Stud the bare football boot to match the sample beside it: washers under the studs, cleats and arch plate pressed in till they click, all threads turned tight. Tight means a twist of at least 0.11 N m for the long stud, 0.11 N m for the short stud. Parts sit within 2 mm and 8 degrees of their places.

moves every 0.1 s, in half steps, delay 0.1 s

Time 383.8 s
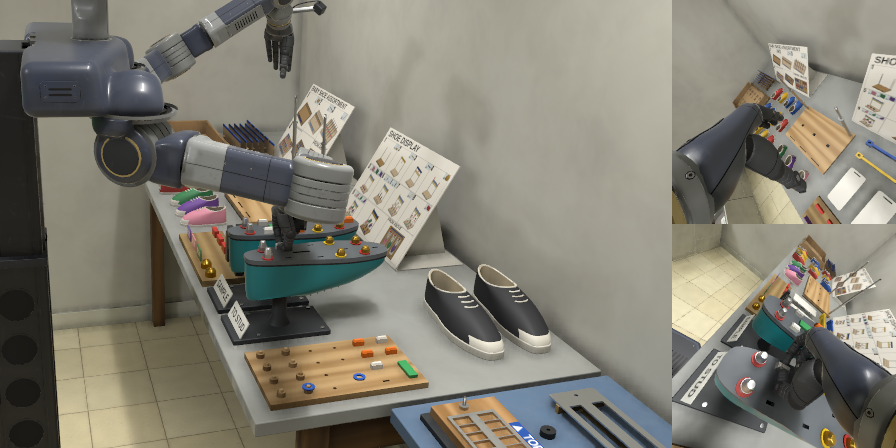C520 R483652631499600502468498595000t518535606i519555607m506545563r490543556l478542551e501588530 L474583771500600499499499400096t515512623i521394624m504394625r487393622l472396602e409571724

R498492496
R500492497
hold
hold
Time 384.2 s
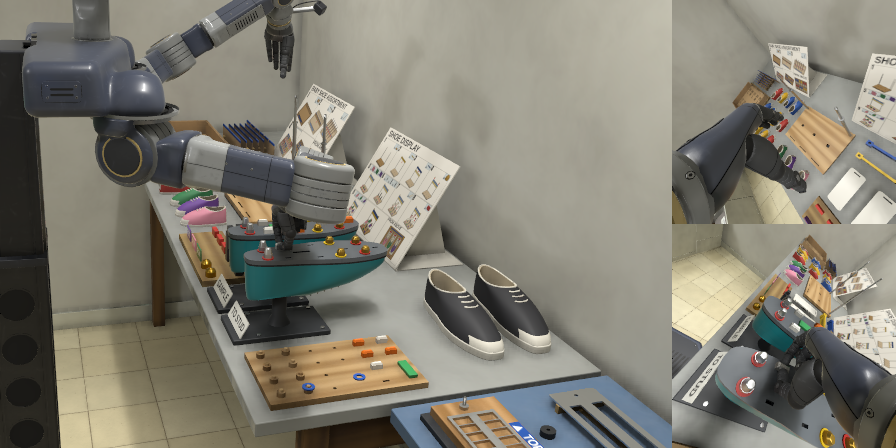C520 R483652631499600501468499595000t518535607i519556609m506545563r490543556l478542551e501588530 L474582771500600499499499400096t515512623i521394624m504394625r487393622l472396602e409571724

Rt501510494i502490494
Rt500501499i500499499
Rt500499500i500501500
Rt500497500i499503500
Rt500495501i499504500
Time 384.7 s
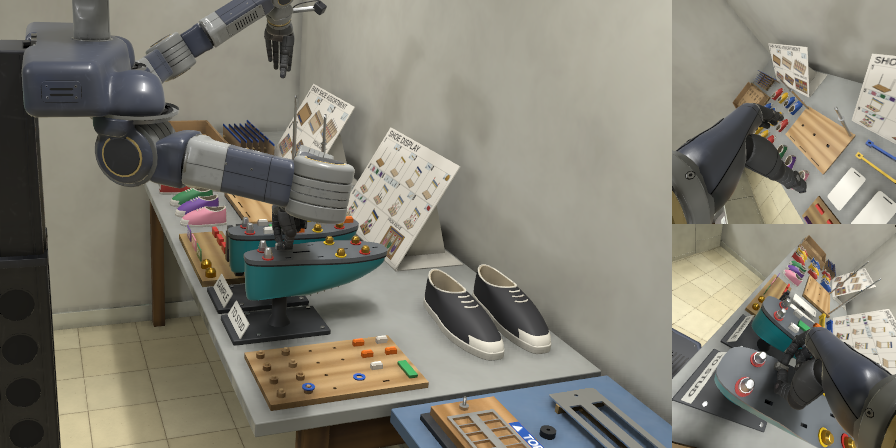C520 R484651631499600502469498595001t518535607i519556609m506545563r490543556l478542551e501588530 L474582771500600499499499400096t515512623i521394624m504394625r487393622l472396602e409571724

Rt500494501i499508500m500499502r500499502l500499501
Rt500497499i499506499m500499506r500499504l500498504
R498500496m500498507l501498505
Rt500501499m500499507r500499506l500499503
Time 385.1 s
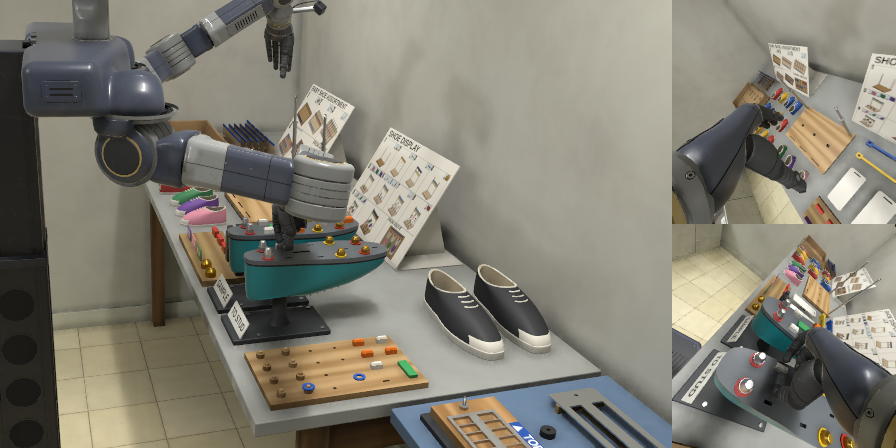C520 R484651631499600501469498595009t518529607i518563609m506544565r490542558l478541553e501587530 L474583771500600499499499400096t515512623i521394624m504394625r487393622l472396602e409571724

Rm500500505l500500502
Rr500499505l500500502
Rm500501502r500500502
R500490497i500499500r500500502l501500502
